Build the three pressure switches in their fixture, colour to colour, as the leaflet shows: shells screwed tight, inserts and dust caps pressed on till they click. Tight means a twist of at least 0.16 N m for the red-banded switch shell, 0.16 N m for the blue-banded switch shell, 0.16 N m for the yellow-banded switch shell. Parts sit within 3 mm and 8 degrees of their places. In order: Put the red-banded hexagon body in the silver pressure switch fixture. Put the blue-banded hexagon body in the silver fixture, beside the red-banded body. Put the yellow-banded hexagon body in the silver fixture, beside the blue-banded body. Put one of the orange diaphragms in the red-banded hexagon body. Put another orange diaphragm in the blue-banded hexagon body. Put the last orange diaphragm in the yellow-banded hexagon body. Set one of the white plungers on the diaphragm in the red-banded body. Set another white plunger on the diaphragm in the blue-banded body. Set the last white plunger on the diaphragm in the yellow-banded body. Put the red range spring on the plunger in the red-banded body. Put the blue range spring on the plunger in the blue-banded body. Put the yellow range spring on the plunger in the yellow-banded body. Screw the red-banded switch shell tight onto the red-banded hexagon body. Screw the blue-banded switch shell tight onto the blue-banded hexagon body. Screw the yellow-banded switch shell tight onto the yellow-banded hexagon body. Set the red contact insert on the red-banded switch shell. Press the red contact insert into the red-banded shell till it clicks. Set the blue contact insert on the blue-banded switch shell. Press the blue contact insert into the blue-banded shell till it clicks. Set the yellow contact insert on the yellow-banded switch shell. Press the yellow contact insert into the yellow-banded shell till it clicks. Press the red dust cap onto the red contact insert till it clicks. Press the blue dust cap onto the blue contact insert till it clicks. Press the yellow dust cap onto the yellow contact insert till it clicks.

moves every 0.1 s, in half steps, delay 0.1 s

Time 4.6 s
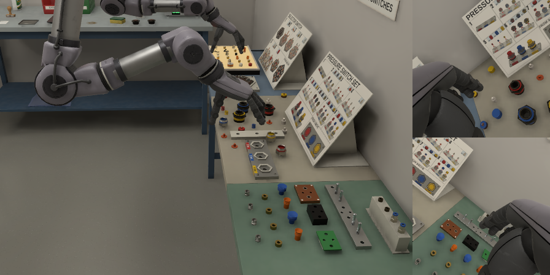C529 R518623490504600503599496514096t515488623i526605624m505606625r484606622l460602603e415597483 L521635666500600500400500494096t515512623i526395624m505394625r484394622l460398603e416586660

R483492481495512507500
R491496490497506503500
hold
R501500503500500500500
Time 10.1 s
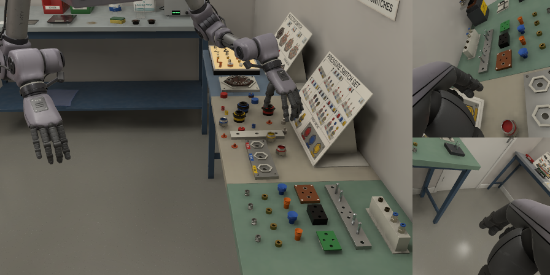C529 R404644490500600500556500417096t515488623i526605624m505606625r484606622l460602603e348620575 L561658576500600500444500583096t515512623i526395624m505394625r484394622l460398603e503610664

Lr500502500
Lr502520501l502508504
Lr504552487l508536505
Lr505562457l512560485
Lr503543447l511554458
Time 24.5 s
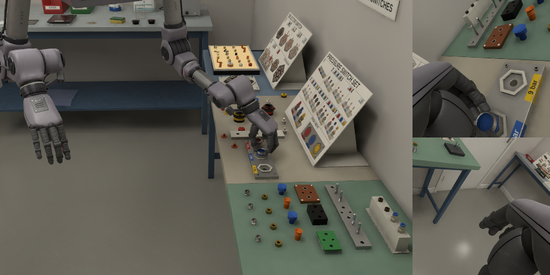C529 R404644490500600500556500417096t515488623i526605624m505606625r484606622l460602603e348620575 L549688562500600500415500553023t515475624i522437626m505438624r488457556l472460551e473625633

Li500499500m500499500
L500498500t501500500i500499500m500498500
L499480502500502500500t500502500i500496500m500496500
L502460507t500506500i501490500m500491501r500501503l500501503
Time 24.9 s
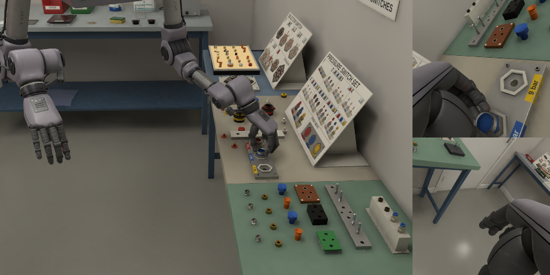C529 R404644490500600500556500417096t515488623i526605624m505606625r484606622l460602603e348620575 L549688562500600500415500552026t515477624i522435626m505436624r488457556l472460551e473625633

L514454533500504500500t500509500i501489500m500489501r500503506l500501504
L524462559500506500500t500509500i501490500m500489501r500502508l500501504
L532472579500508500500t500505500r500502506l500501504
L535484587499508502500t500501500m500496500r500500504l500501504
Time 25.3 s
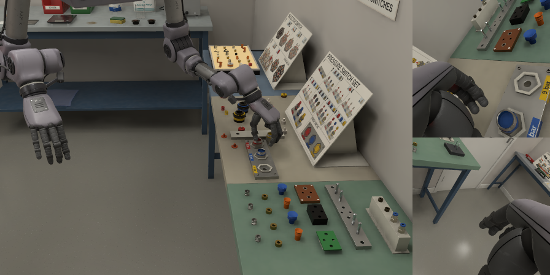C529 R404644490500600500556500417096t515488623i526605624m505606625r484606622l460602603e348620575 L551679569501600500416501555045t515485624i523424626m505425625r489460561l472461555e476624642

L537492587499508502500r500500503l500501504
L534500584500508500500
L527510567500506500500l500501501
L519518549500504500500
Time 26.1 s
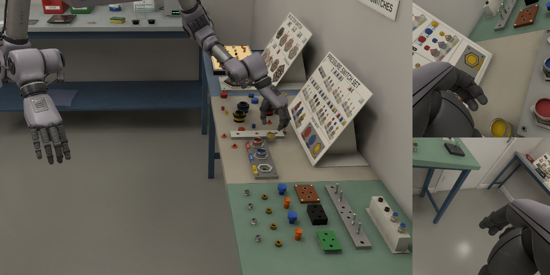C529 R404644490500600500556500417096t515488623i526605624m505606625r484606622l460602603e348620575 L561679594500600500421500561050t515486624i523421626m505421625r489460566l473463559e491611670

L498514499t500498500i500503500m500502500
L499530497t500495500i499506500m500505500
L499536497m500505500
L501532498t500495500i499506500m500505500
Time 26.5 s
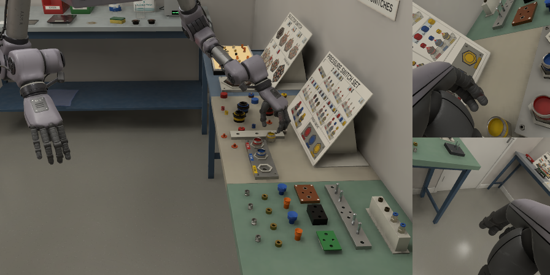C529 R404644490500600500556500417096t515488623i526605624m505606625r484606622l460602603e348620575 L561683594500600500421500562046t515484625i523424626m505423625r489460566l473463559e490612668

L500528500t500496500i499507500m500505500
L498522499t500496500i499507500m500505500
Lt500496500i499507500m500505500
L500502500t500495500i499507500m500505500
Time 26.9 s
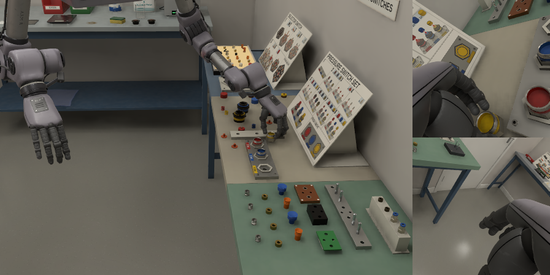C529 R404644490500600500556500417096t515488623i526605624m505606625r484606622l460602603e348620575 L561689593500600500421500562033t515479625i522432626m505429625r489460566l473463559e488615664

Lt500495500i500502499m500505500
Lt499500500m500505500
Lm500505500
Lt500497500i500502500m500501500
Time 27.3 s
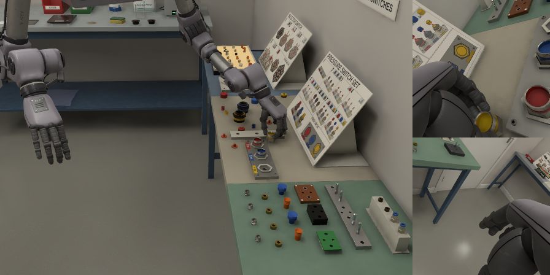C529 R404644490500600500556500417096t515488623i526605624m505606625r484606622l460602603e348620575 L561689593500600500421500562027t515476625i522434626m505435626r489460566l473463559e488615664

Lt501488497i500505499m500503498r500500499l500500499
L499498502m500502498r500500497l500500498
L500492500t501490498i500505499m500504499
L500478494i499507499m500504499r500500497l500500498
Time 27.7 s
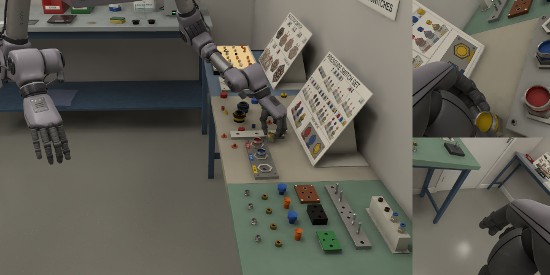C529 R404644490500600500556500417096t515488623i526605624m505606625r484606622l460602603e348620575 L561689594500600500421500562024t515475624i522435626m505436625r489460565l473463558e488615664

L498462482500498500500t501490498i499507498m500505498r500499498l500499498
L491456459500496500500t501489498i499508498m500505498r500499498
L485460433500494500500t501487497m500506498r500499498l500499498
L480466412500494500500t502485497i499508498r500500498l500499498
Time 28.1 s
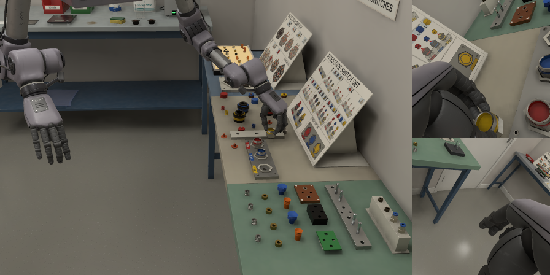C529 R404645490500600500556500417096t515488623i526605624m505606625r484606622l460602603e348620575 L560682590500600500420500560024t515475624i522436626m505436625r489459562l473462556e488615664

L478472405502494501500
L478478405502496501500t502483496i499509497m500507497r500500498l500500498
L478484405500496500500
L478492405500494500500t502482495i499511496m500509496r500499498l500500499
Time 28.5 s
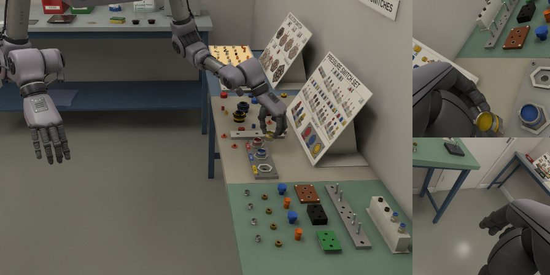C529 R404644490500600500556500417096t515488623i526605624m505606625r484606622l460602603e349620575 L556676570500600500418500557023t515474625i522436626m505436626r488459560l473461554e482623644

L478500405500494500500t502480494r500499498l500499499
L480512412500496500500
L482522426500496500500t502479493i499512496l500499499
L489532454498496499500
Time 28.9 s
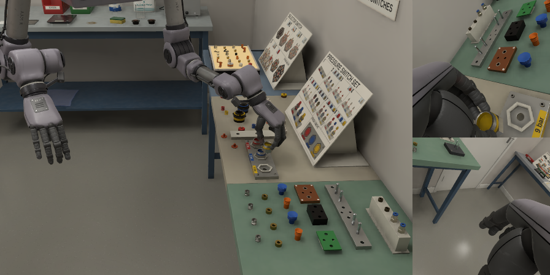C529 R404644490500600500556500417096t515488623i526605624m505606625r484606622l460602603e349620575 L552676552500600500416499554022t515474625i522436625m505437625r488458557l472461552e476625622

L494534475498496499500
L498522493t503479494m500509496r500499499l500500499
hold
hold
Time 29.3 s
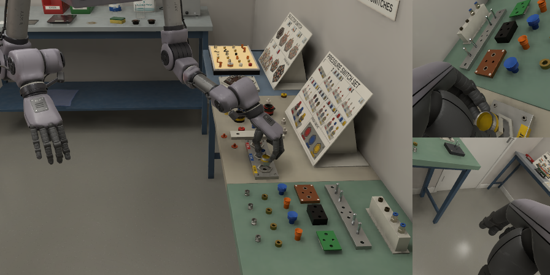C529 R404644490500600500556500417096t515488623i526605624m505606625r484606622l460602603e349620575 L550683543500600500414500552022t515474624i522436625m505437625r488458557l472460552e475624615

hold
hold
L501506498
L501514498
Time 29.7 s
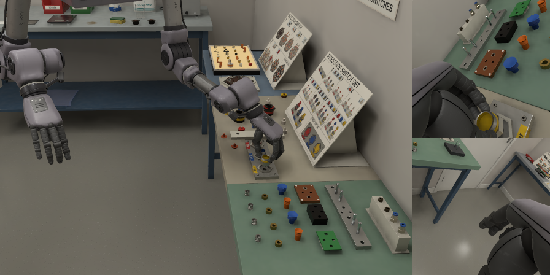C529 R404644490500600500556500417096t515488623i526605624m505606625r484606622l460602603e348620575 L550683543500600500414500552022t515474624i522436625m505437625r488457556l472460551e475624615

L500518500
L500518500
L500516500
L501512498
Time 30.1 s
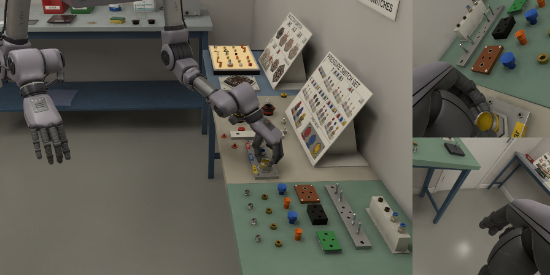C529 R404644490500600500556500417096t515488623i526605624m505606625r484606622l460602603e348620575 L550687543500600500414500552022t515474624i522436625m505437625r488457556l472460551e475624615

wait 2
L500500500
hold
L500502500t501484496i499509497m500506498
Lt500494499i500503499m500502499
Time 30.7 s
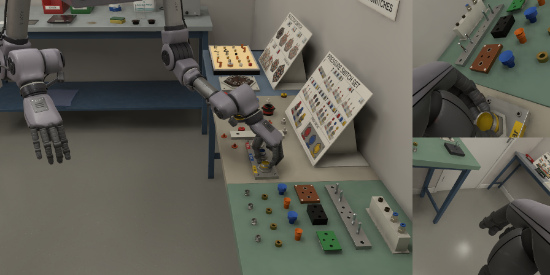C529 R404644490500600500556500417096t515488623i526605624m505606625r484606622l460602603e348620575 L550688543500600500414500552022t515474624i522436625m505437625r488457556l472460551e476624614

L500502500500498500500t500501500i500499500m500499500
L500502500500500500500
L500502500500504500500i500499500m500498500
L500500500500502500500t500500499i500499500
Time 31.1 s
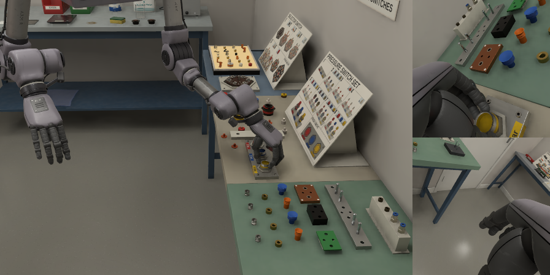C529 R404644490500600500556500417096t515488623i526605624m505606625r484606622l460602603e348620575 L550688543500600500414500552026t515477625i522435625m505436625r488457556l472460551e476624614

L500498500t500502500i500497500m500496500
L500482500t500506500i501492500m500492501r500501503l500501502
L499464504t500507500i501491500m500491501r500501505l501502505
L491462518t500503500r500501505l501502506
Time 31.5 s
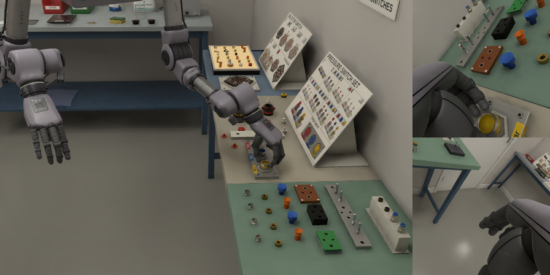C529 R404644490500600500556500417096t515488623i526605624m505606625r484606622l460602603e348620575 L550685543500600499415500552035t515480624i523430625m505430625r488457558l472461552e475624615

L483474530i500498500m500497500r500501505l500501505
L488488523t500498500r500501504l500500504
L495496509r500502504
hold
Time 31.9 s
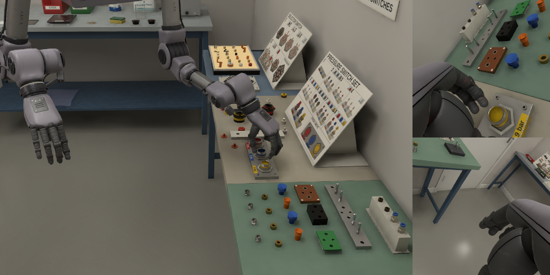C529 R404644490500600500556500417096t515488623i526605624m505606625r484606622l460602603e348620575 L548681547500600499415500552041t515482624i523426625m505426625r489459563l473462558e472625620

L500500500
Li500499500r500500501
Lt500503501i501495501m500504498
Lt500513501i502485502m500517487
Lt500523501i502476501m500529467
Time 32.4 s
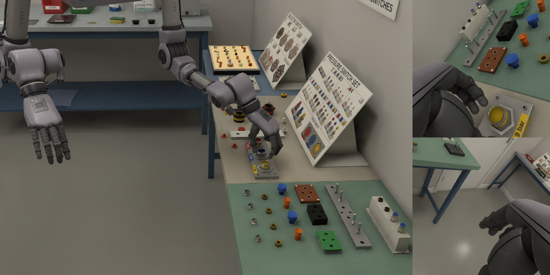C529 R404644490500600500556500417096t515488623i526605624m505606625r484606622l460602603e348620575 L548680547500600500415500552042t515482625i523423626m505428624r489460566l473462559e472625620

Lt500527498i502478499m500525458
Lt500520497i501484497m500513464
Lm500502485
Lm500501494
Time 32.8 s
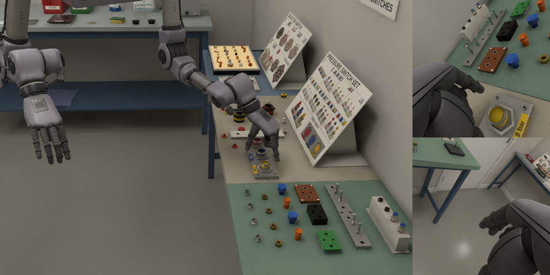C529 R404644490500600500556500417096t515488623i526605624m505606625r484606622l460602603e348620575 L548680547500600500415500552068t515510624i526397625m505457579r489460566l473462559e472625620

Lm500500497
L499500502t500499501i500502501
L495500509t500495501i499505501
L491500518t500492501i499508501
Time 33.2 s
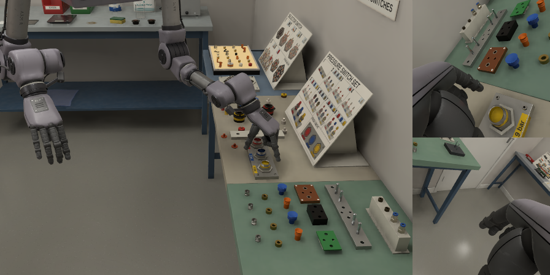C529 R404644490500600500556500417096t515488623i526605624m505606625r484606622l460602603e348620575 L548680547500600500415500552071t515512623i526395625m505457575r489460566l473462559e472625620

L488500521t500489501i499510500
L488498521t500488501i499510500
L487498525i499510500
L485500531i499510500
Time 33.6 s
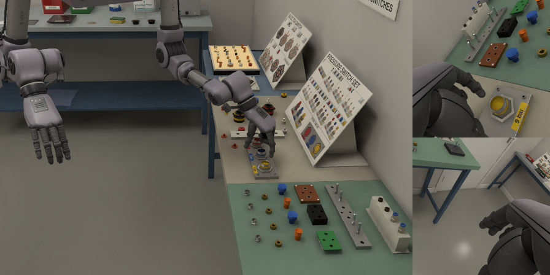C529 R404644490500600500556500417096t515488623i526605624m505606625r484606622l460602603e348620575 L545680551500600500415500552054t515501625i525408626m505457575r489460566l473462559e470625624

L483500536t500498498i499511500
L480498538t500495499i499511500
L480500538502500501500t500492500i499511500
L480500538t500490500i499511500
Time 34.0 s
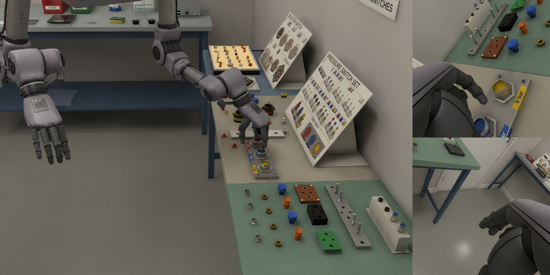C529 R404644490500600500556500417096t515488623i526605624m505606625r484606622l460602603e348620575 L541680560500600500415500552039t515493624i523422626m505457575r489460566l473462559e466625631

L480500538t500490500i500506500
L479502541t500491500i500505500
L479502541t500491500
L480502540t500498500
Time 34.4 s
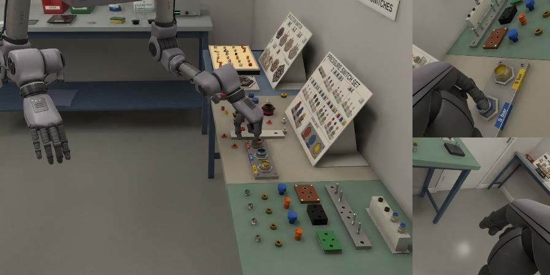C529 R404644490500600500556500417096t515488623i526605624m505606625r484606622l460602603e348620575 L537680568500600500415500552023t515482625i522431626m505457575r489460566l473462559e462624639

L480504538t500496499i499507498m500500499r500500499
L481504536t500499500i500501500r500501500
L481504536t500495500i500499500r500500501
L484506535t500494499i500503499r500500499
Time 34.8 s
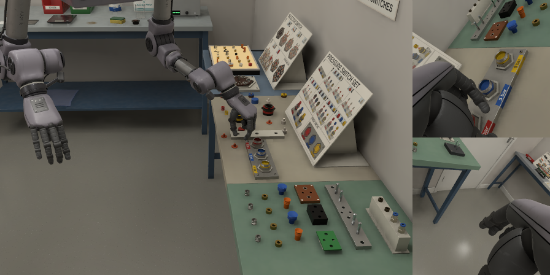C529 R404644490500600500556500417096t515488623i526605624m505606625r484606622l460602603e348620575 L532681576500600500415500552017t515478624i522435625m505457574r489460566l473462559e458622648

L486510529t500499500i500499500r500499500
L488512521t500499500i500501500
L490512518i500496501
L491512518
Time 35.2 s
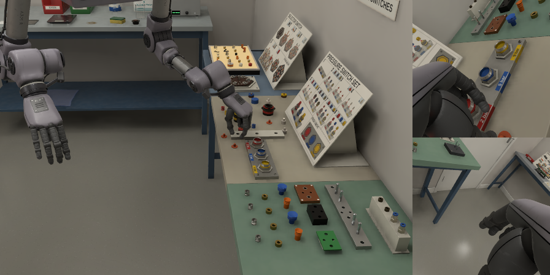C529 R404644490500600500556500417096t515488623i526605624m505606625r484606622l460602603e348620575 L530682582500600500415500552014t515475624i522435625m505457574r489460566l473462559e455620653

L494506511
hold
hold
hold
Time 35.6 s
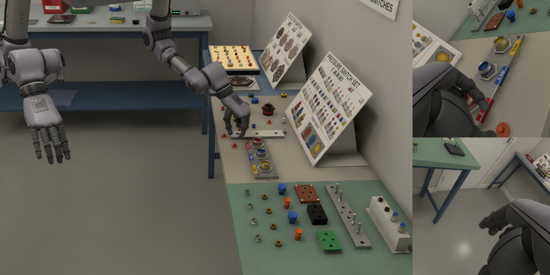C529 R404644490500600500556500417096t515488623i526605624m505606625r484606622l460602603e348620575 L528684584500600500415500552015t515474624i522432626m505457574r489460566l473462559e454619656

L500516500t500498500i500502500
L500530500t500495500i500505500
L500534500
L500532500t500496500i500505500
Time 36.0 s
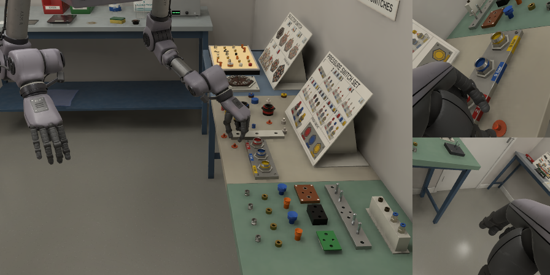C529 R404644490500600500556500417096t515488623i526605624m505606625r484606622l460602603e348620575 L528687584500600501415499552012t515473624i522434626m505457574r489460566l473462559e454619655

L500528500t500496500i500505500
L500520500i500505500
L500510500t500496500i500505500
L500504500t500496500i500505500
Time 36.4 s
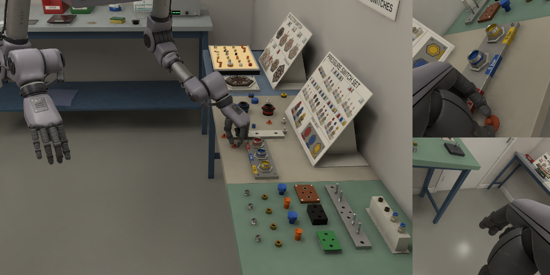C529 R404644490500600500556500417096t515488623i526605624m505606625r484606622l460602603e348620575 L528693584500600500415499552003t515467624i521441626m505457574r489460566l473462559e455620653

Lt500496500i500505500
Lt500496500i500506500
Lt500498500i500503499
Lt500495498i499506497m500500498r500500498l500500499
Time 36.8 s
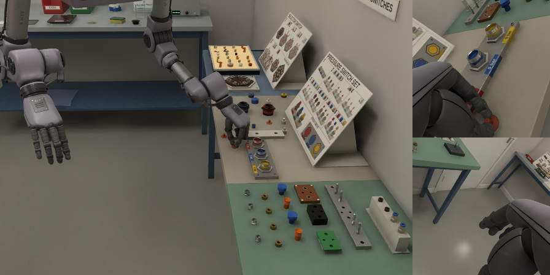C529 R404644490500600500556500417096t515488623i526605624m505606625r484606622l460602603e348620575 L528693584500600500415500552000t515464625i521445627m505457574r489460566l473462559e455620653

Li500505497m500500497r500500497l500500497
L500500500t501492498i499508498m500500497
L502494501m500500497r500500497
L504476499m500500497r500500497l500499498
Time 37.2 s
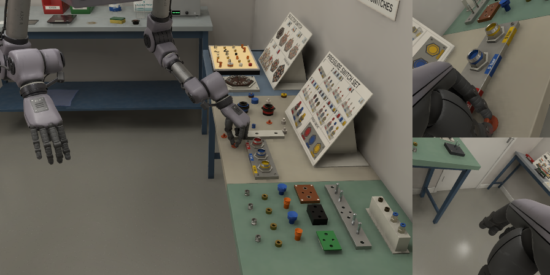C529 R404644490500600500556500417096t515488623i526605624m505606625r484606622l460602603e348620575 L528693584500600500415499552000t514463624i521446626m505456571r489460563l473462556e455620653

L513456498
L536442494
L560440492
L575454491
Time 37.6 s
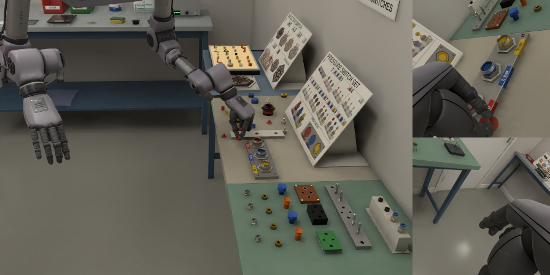C529 R404644490500600500556500417096t515488623i526605624m505606625r484606622l460602603e348620575 L534684583500600500415500552000t514463625i521446626m505456568r489460561l473461555e458620655

L578474489
L558504493
L532524494
L509522499
